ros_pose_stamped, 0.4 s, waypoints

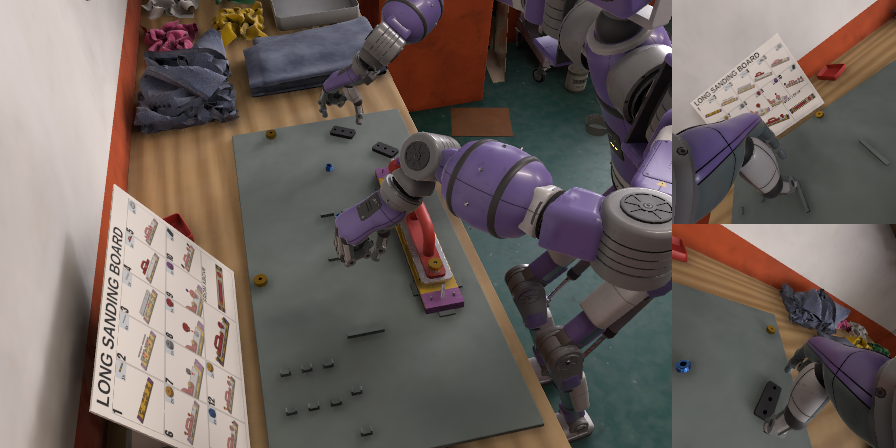R 501 -373 61, 0 0 -100, 82 -57 0, 49, tips 15 3 124, 15 90 125, 6 44 75, -10 40 66. L 570 170 160, 0 0 -100, -100 1 0, 16, tips 15 -25 124, 15 -69 126, 7 -43 74, -10 -40 66. Base. Camera 695 855 915, -9 -71 -70, -98 19 -7
right_pose: {position: {x: 0.5008, y: -0.3733, z: 0.0608}, orientation: {x: -0.887, y: -0.462, z: 0.000, w: 0.001}}
right_gripper: {position: 0.0487}
right_thumb: {thumb_x: 0.0154, thumb_y: 0.0034, thumb_z: 0.1244}
right_index: {index_x: 0.0151, index_y: 0.0902, index_z: 0.1251}
right_middle: {middle_x: 0.0058, middle_y: 0.0439, middle_z: 0.0746}
right_ring: {ring_x: -0.0098, ring_y: 0.0404, ring_z: 0.0663}
left_pose: {position: {x: 0.5703, y: 0.1698, z: 0.1602}, orientation: {x: -0.705, y: 0.709, z: 0.000, w: 0.001}}
left_gripper: {position: 0.0161}
left_thumb: {thumb_x: 0.0153, thumb_y: -0.0251, thumb_z: 0.1241}
left_index: {index_x: 0.0148, index_y: -0.0690, index_z: 0.1258}
left_middle: {middle_x: 0.0066, middle_y: -0.0433, middle_z: 0.0738}
left_ring: {ring_x: -0.0098, ring_y: -0.0402, ring_z: 0.0657}
base: {forward: 0.0000, left: 0.0000, turn_left: 0.000}

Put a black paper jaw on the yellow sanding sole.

right_pose: {position: {x: 0.5010, y: -0.3734, z: 0.0228}, orientation: {x: -0.887, y: -0.462, z: -0.001, w: 0.001}}
right_thumb: {thumb_x: 0.0153, thumb_y: 0.0033, thumb_z: 0.1244}
right_index: {index_x: 0.0148, index_y: 0.0902, index_z: 0.1252}
right_middle: {middle_x: 0.0063, middle_y: 0.0439, middle_z: 0.0744}
right_ring: {ring_x: -0.0097, ring_y: 0.0404, ring_z: 0.0666}
left_pose: {position: {x: 0.5706, y: 0.1696, z: 0.1602}, orientation: {x: -0.706, y: 0.709, z: 0.000, w: 0.001}}
left_gripper: {position: 0.0154}
left_thumb: {thumb_x: 0.0157, thumb_y: -0.0243, thumb_z: 0.1241}
left_index: {index_x: 0.0148, index_y: -0.0687, index_z: 0.1257}
left_middle: {middle_x: 0.0066, middle_y: -0.0435, middle_z: 0.0739}
left_ring: {ring_x: -0.0098, ring_y: -0.0402, ring_z: 0.0652}
base: {forward: 0.0001, left: 0.0000, turn_left: 0.000}
